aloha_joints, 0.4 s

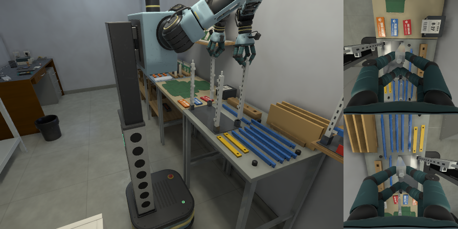R joints 129 24 -127 99 -61 78 59, 463 -134 1144, 0 -17 -98, -100 0 0, 10, tips 19 -13 130, 19 14 131, -19 5 126, -19 -4 126. L joints 108 31 -100 98 -79 96 65, 465 126 1143, 0 18 -98, 100 0 0, 10, tips 19 13 130, 19 -14 131, -19 -5 127, -19 4 127. Torso joints 811. Base. Camera -193 -855 1350, 31 83 -47, 93 -36 -3
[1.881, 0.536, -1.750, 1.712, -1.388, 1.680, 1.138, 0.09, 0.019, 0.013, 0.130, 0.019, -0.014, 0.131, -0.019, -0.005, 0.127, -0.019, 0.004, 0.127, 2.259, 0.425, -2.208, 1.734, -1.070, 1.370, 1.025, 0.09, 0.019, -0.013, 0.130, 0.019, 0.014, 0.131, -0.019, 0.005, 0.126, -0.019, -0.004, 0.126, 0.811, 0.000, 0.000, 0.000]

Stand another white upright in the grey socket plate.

[1.880, 0.549, -1.750, 1.752, -1.388, 1.675, 1.165, 0.00, 0.019, -0.018, 0.111, 0.020, 0.032, 0.088, -0.019, 0.029, 0.096, -0.019, -0.030, 0.095, 2.261, 0.430, -2.216, 1.755, -1.077, 1.358, 1.053, 0.00, 0.019, 0.019, 0.109, 0.019, -0.033, 0.089, -0.019, -0.031, 0.095, -0.019, 0.031, 0.095, 0.811, 0.000, 0.000, 0.000]
